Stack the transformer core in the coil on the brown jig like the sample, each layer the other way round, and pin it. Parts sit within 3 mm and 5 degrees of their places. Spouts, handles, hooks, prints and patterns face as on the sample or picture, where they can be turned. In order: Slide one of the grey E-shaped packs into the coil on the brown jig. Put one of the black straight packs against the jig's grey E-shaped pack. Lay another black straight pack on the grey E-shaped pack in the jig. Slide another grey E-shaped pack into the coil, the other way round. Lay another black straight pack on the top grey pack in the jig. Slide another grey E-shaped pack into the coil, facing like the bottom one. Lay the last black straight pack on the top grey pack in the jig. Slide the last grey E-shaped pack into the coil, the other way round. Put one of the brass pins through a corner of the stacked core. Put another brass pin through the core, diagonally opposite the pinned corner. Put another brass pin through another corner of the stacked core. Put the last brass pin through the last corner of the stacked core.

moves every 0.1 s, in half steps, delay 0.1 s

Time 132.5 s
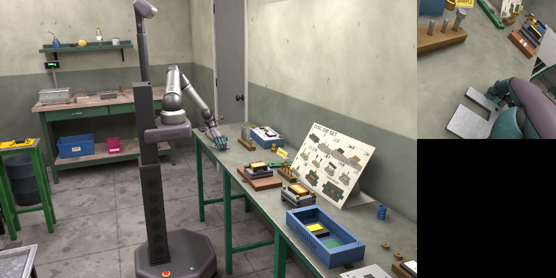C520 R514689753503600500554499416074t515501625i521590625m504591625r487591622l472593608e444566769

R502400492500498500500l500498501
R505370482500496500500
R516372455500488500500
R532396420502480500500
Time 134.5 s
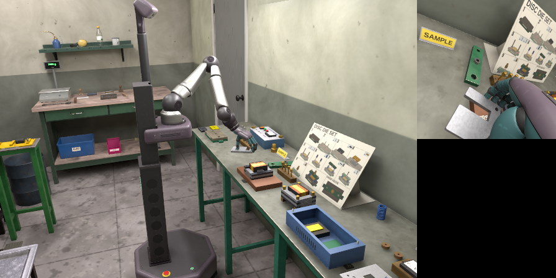C520 R549664672502600502597498478074t515501625i521590625m504591626r487591622l472589609e505553736

R556492351500462500500e595544355
R556494351500462500500t500534497l500501500e583550354
R557494353500462500500e571556352
R557494353500460500500
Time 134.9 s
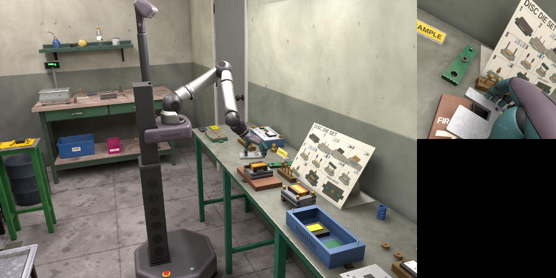C520 R558664649502600502600498499074t515501625i521590625m504591625r487591622l472587610e521559714

R555494357500462500500
R553494361500462500500
R542508386500470500500
R526532425500480500500
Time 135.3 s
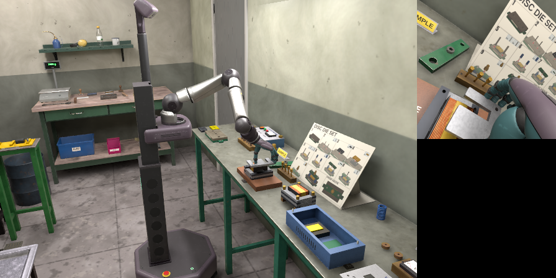C520 R567664627501600503598498520074t515501625i521590625m504591625r487591622l472588610e529568691

R512550465500488500500
R502552496
R498538506e508532498
R496520508e506522504
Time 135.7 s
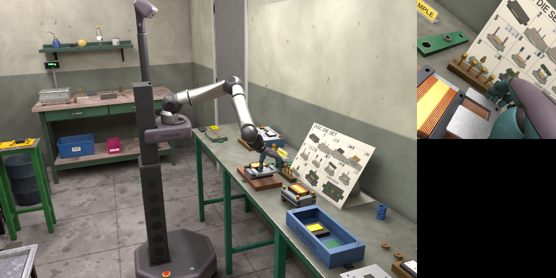C520 R571671617501600503596498529074t514501625i521590625m504591625r487591622l472588610e531576679

Re504514506
hold
hold
hold
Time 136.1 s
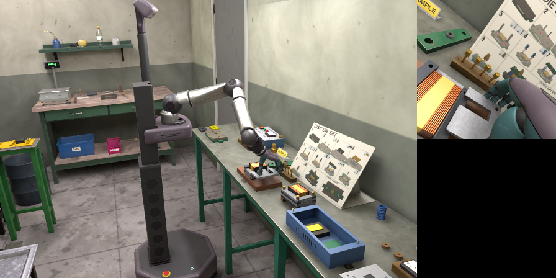C520 R570674618501600503596498529074t514501625i521590625m504591625r487591622l472588610e532579679

Rt502534497m500490499r501495500
R498494502500500502500
R498496502502502504500
R500500504504502506500
